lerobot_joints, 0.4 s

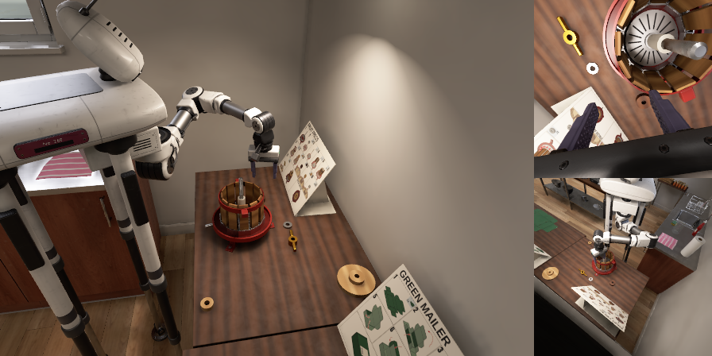R joints -44 104 79 126 76 91 51, 601 -134 1034, 6 2 -100, -71 70 -3, 70. Torso joints 669. Base. Camera -40 -949 1730, 52 64 -57, 79 -62 2
{"j1.pos": -43.8, "j2.pos": 104.0, "j3.pos": 79.0, "j4.pos": 125.9, "j5.pos": 75.6, "j6.pos": 91.2, "j7.pos": 50.9, "grip.pos": 63, "t1.pos": 669.2, "forward.pos": 0.0, "left.pos": 0.0, "turn_left.pos": 0.0}

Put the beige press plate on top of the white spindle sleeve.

{"j1.pos": -22.4, "j2.pos": 104.7, "j3.pos": 85.9, "j4.pos": 114.2, "j5.pos": 81.8, "j6.pos": 89.2, "j7.pos": 55.6, "grip.pos": 63, "t1.pos": 669.1, "forward.pos": -0.1, "left.pos": 0.0, "turn_left.pos": 0.0}
